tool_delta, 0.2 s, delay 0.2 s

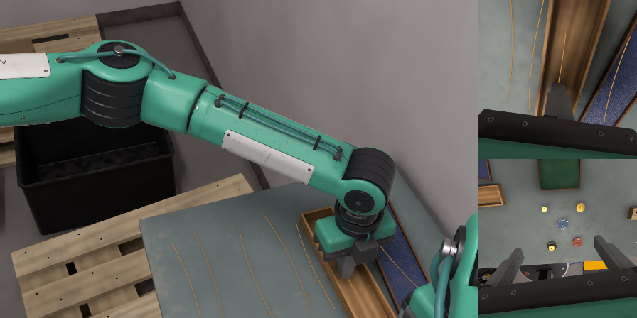R 191 544 232, 0 100 0, 40 0 -92, 110. L 173 781 540, 0 100 1, 95 0 31, 0. Camera 800, 0 70 71, 100 0 0

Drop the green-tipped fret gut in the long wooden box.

R500500500500500500500 L500500497500500500512
